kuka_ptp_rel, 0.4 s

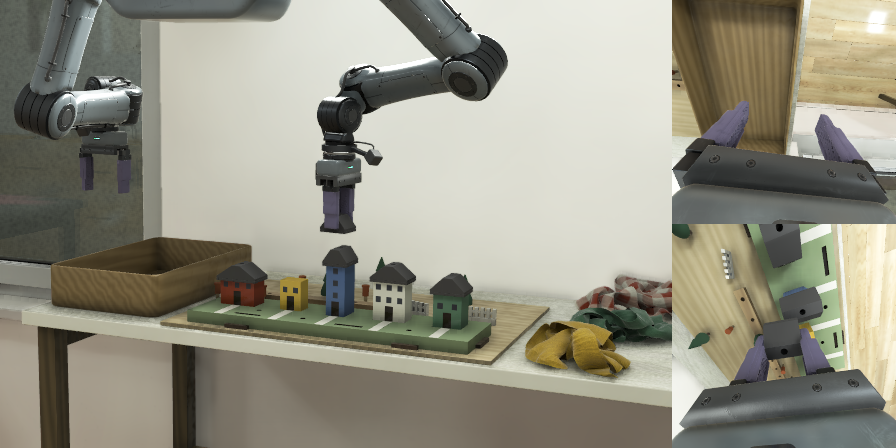R joints 28 43 -72 118 -83 -51 72, 233 -172 209, 1 0 -100, -99 14 -1, 44. L joints -14 15 7 110 66 -108 -75, 300 420 239, -1 0 -100, 11 99 0, 94. Torso joints 703. Base. Camera -1725 -988 517, 91 38 -15, 39 -92 1

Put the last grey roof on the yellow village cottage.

R: PTP_REL {A1 8.01, A2 -11.25, A3 -19.17, A4 -8.22, A5 10.33, A6 -2.05, A7 1.05}
R: GRIP(35.0)
L: PTP_REL {A1 -0.02, A2 -0.14, A3 -0.02, A4 -0.05, A5 0.04, A6 0.12, A7 -0.07}
